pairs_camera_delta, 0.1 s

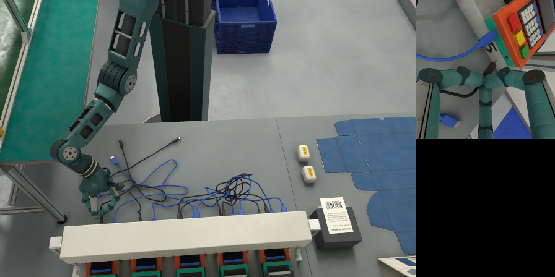R -336 240 1051, 2 94 33, -82 20 -54, 2, tips 0 -12 136, 5 3 135, -8 5 137. Base. Camera 1086, 4 -52 -85

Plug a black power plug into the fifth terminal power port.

position x=+0 y=+1 z=-1 rotation rx=-0.5 ry=+0.7 rz=+1.0 grip=-2 thumb thumb_x=+0 thumb_y=+6 thumb_z=-5 index index_x=-6 index_y=-4 index_z=-6 middle middle_x=+9 middle_y=-5 middle_z=-7
